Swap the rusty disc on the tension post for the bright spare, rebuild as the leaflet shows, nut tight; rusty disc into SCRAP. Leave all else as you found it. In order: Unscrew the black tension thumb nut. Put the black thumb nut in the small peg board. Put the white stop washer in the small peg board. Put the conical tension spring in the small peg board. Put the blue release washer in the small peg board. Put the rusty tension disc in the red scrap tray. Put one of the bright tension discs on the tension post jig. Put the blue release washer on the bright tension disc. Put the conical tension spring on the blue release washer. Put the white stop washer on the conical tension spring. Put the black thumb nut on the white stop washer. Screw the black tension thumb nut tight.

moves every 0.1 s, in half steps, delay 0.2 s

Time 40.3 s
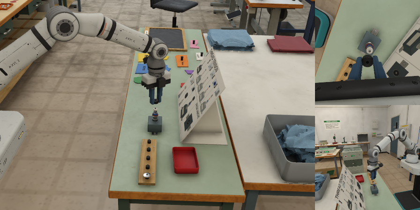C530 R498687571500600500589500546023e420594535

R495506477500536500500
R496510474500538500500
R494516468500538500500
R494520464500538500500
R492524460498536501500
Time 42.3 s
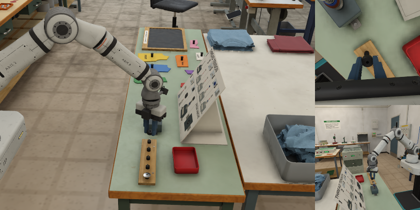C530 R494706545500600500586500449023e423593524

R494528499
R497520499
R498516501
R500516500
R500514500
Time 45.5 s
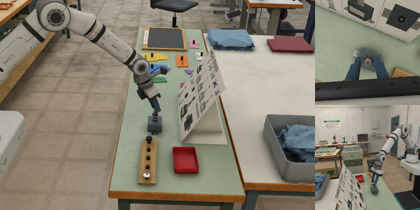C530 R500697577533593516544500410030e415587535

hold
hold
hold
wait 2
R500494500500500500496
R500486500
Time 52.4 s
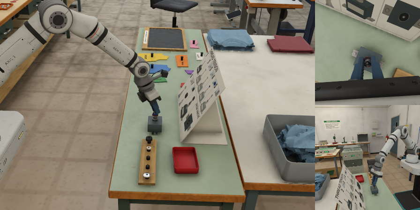C530 R500700577532593516544500410016e416589536

R500472500
R500474500
R500472500
R501468497
R499460491500502500500
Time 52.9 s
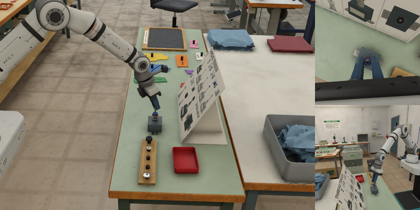C530 R500694577532593516544500410016e414586535

R496464467500506500500
R493480431500514500500
R488504401500518500500
R488522390500518500500
R489534391500516500500
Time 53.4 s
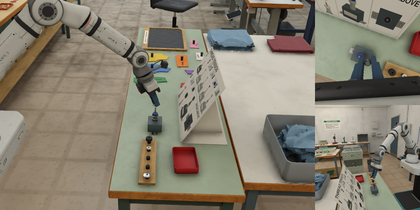C530 R498689562533593513535500407015e410580528

R489540394498516501500
R488542392498518501500
R488542392500518500500
R489542394500518500500
R488542397500516500500
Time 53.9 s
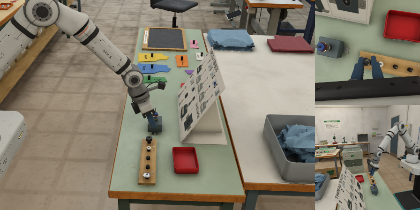C530 R496699535535593508521500402015e412578517

R489540413498514501500
R491534440498510501500
R496524467
R499512487499502498500
hold
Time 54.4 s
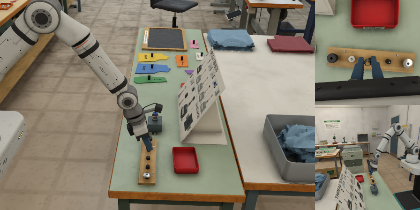C530 R494707519535594504513500401015e416580510

R498500501500502500500
hold
hold
R502510499
R502518499
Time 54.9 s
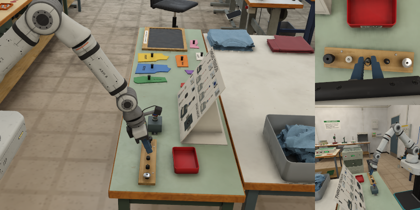C530 R494707519535593504512500401015e416581510

R503522501
R501516502
R500514500
R500514500
R500512500
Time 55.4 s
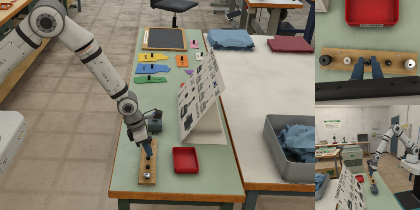C530 R494712519535593504512500401015e419583510

R498510501500500500514
hold
hold
hold
hold
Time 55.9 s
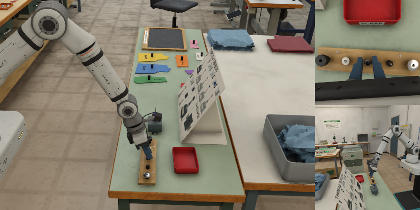C530 R494714519535594504512500401029e420585510

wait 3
R500478500
R501458506500498500503
R503444536500494500500
R508446570500488500500
R511450597500484500500
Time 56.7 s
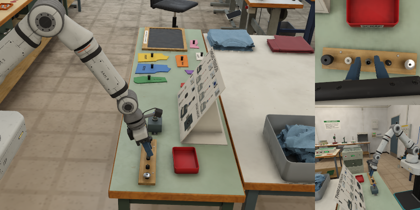C530 R494706523535594505514500401029e417581511

R510456604500482500500
R510458607500482500500
R512460608500482500500
R512460608501484502500
R512462608501484502500
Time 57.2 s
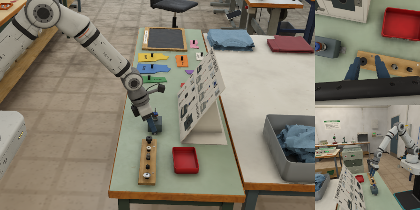C530 R497696547534593509528499404032e412579522

R511468609500482500500
R509480605500480500500
R508502585500484500500
R505522558502490499500
R503540531502494499500
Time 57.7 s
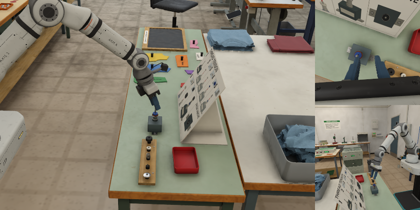C530 R500690573532594514542499409032e412583532

R501548513
R499550503
R500542500
R499524498
hold
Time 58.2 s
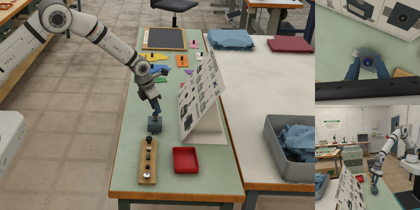C530 R500701577532594515544500410032e416589536

hold
hold
R500500500500500500483
hold
hold
hold
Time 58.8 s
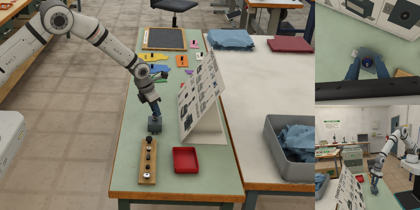C530 R500702577532594515544500410026e417590536

R500498500
R500486500
R500474500
R500466500
R500466500
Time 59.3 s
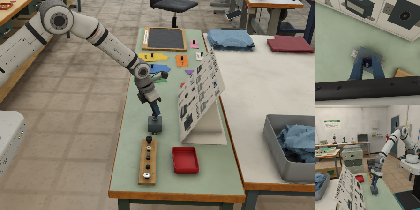C530 R500700577532594515544500410019e416589536

R500468500
R499466498
R499460494500502500500
R497458483500504500500
R494472449500510500500
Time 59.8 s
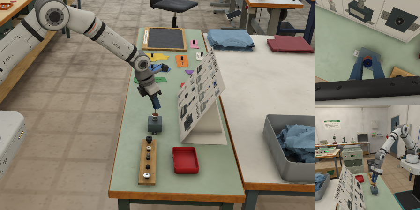C530 R500692577532594515544500410019e413584534

R493490413498516501500
R491510390500518500500
R492522388500518500500
R490532389500518500500
R491534390498518501500
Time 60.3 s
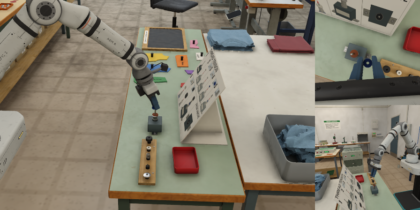C530 R499689559533593512534500406019e410578525

R488534390498518501500
R489532391500518500500
R488534390500520500500
R490534389500520500500
R489534391498518501500
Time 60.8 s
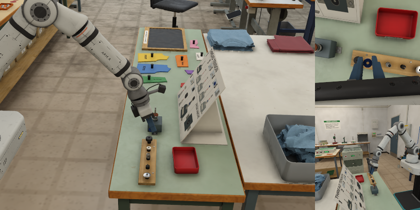C530 R496697531535594507519500402019e412577513

R491532398498516501500
R492532423500514500500
R496528451500510500500
R496518479
hold
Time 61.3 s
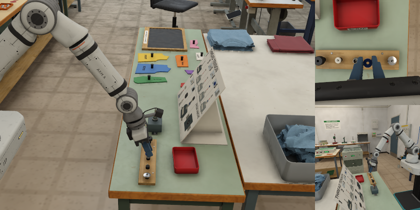C530 R494706508535594502504501400019e416580504

R499500498
hold
hold
R500510500
R501518502
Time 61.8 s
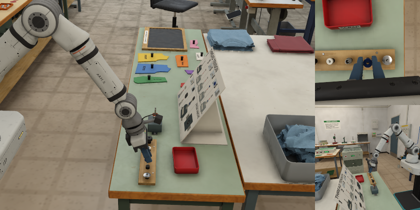C530 R494707506535594501503500400019e416580503

R501522502
R500516500
R500514500
R500514500
R500514500
